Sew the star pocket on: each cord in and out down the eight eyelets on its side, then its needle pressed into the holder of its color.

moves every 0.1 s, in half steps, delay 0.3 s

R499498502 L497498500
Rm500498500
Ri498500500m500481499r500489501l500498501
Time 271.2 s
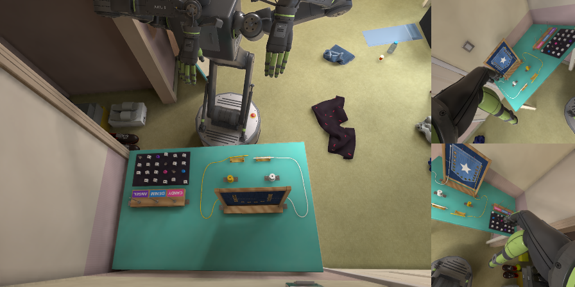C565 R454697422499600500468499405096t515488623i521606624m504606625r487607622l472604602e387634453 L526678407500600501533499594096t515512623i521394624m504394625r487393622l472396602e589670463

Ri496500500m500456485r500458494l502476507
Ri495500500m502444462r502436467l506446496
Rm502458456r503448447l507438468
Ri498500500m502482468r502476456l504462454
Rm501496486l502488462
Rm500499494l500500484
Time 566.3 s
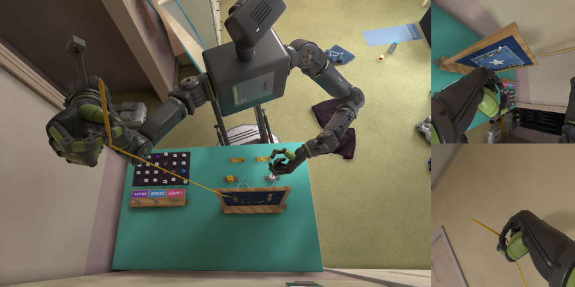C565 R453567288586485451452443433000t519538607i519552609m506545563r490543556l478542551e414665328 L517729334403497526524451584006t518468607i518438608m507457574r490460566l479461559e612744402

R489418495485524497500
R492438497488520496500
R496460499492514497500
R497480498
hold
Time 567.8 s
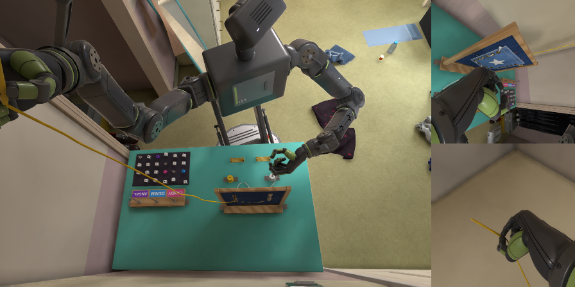C565 R448536284567470432434435464000t518538607i519552609m506545563r490543556l478542551e429642334 L517729334403498526524451584006t518468607i518438608m507457574r490460566l479461559e612744402

R499486504
R499486502
R498486503
R499488504
R499488504
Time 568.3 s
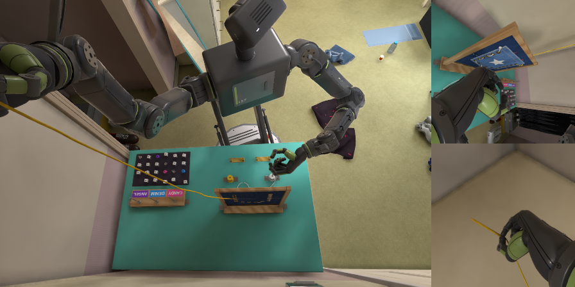C565 R448533284567470432434435463000t518538607i519552609m506545563r490543556l478542551e431639337 L517729334403498526524451584006t518468607i518438608m507457574r490460566l479461559e612744402

R499486502
R499486502
R499486504
R498486506
R501500506
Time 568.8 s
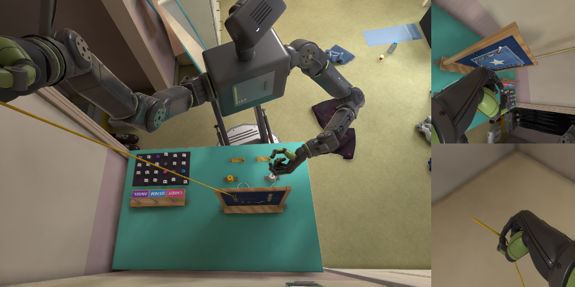C565 R447529283567470432434435463000t518538607i519552609m506545563r490543556l478542551e433635340 L517729334403497526524451584006t518468607i518438608m507457574r490460566l479461559e612744402

hold
hold
hold
hold
hold
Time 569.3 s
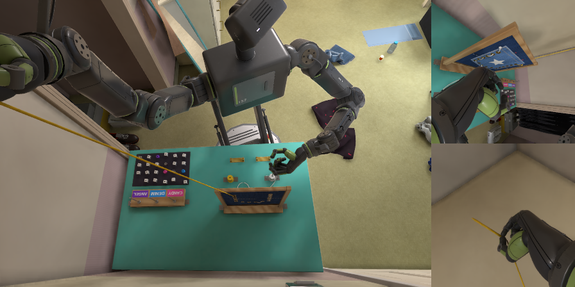C565 R447529283567470432433435464000t517537607i519552608m506545563r490543556l478542551e434635340 L517729334403497526524451584006t518468607i518438608m507457574r490460566l479461559e612744402

hold
hold
R505516503502500504500 L494498501490502497500
R512536501505500511500 L488500499479502492500
R515560496508498516500 L483502496471502489500
R519578494509496519500 L482500494468504490500
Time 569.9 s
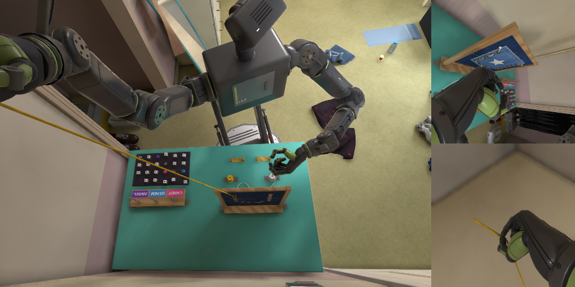C565 R447529283567470432434435463000t517537607i519552608m506545563r490543556l478542551e434635340 L517729334403498526524452584006t518468607i518438608m507457574r490460566l479461559e612744402

R523588495509496521500 L481500496467506488500
R526592494510496524500 L482500497467506488500
R527594497507494525500e455566480 L482500497465504490500
R526594499505492523500e453566486 L482500497465504490500
R526596499507490522500e458564490 L482502497467506488500
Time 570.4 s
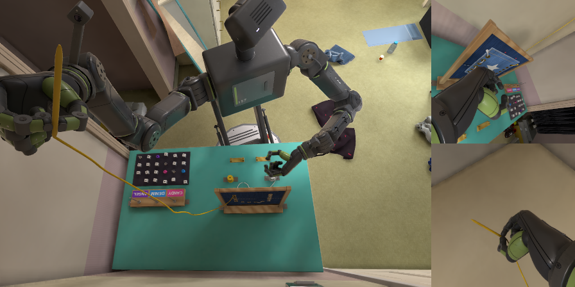C565 R453550281571487431445428457000t517537607i519552609m506545563r490543556l478542551e426649331 L513730333405515528524475594006t518468607i518438608m507457574r490460566l479461559e609745399

R525596496504490522500e460566494 L482500494467506488500
R526596494502490521500e458566500 L482500494467504491500
R525596496502488521500 L482502494467506491500
R524596497502486521500 L483502496467506488500
R522596496500486520500 L483500496467506488500
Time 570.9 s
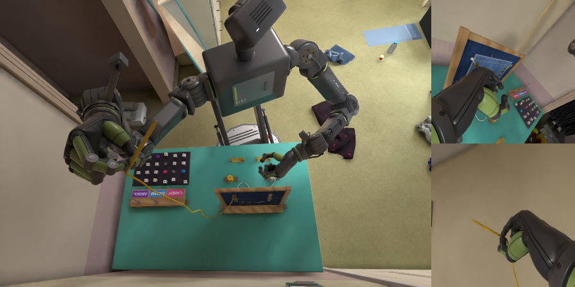C565 R461581279577507437467420450000t517537607i519552609m506545563r490543556l478542551e411671327 L507732331409534524528507596006t518468607i518438608m507457574r490460566l479461559e605747395

R523596499499486519500 L482500494467506488500
R524596497499486519500 L482502494465506490500
R522596496497484518500 L482500494467508491500
R521598498497482518500 L482500494468508490500
R521598498497482518500e467540533 L483502493467508488500
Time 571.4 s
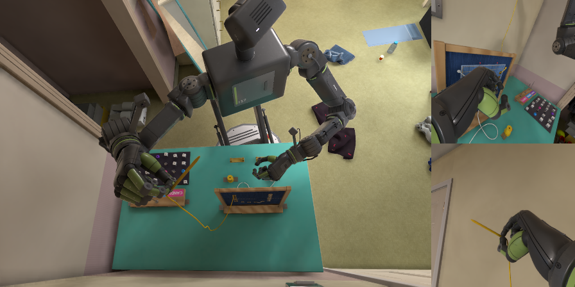C565 R466606277581521446486416447000t517537607i519552609m506545563r490543556l478542551e403685330 L502733328414549517535531589006t518468607i518438608m507457574r490460566l479461559e602747392

R521598498494482518500 L483502493465508490500
R520598497494480518500 L482500494467508491500
R521600498496478517500 L482502494468508490500
R522600496494478515500 L484502491468508490500
R522600496494478515500 L484502491467508491500
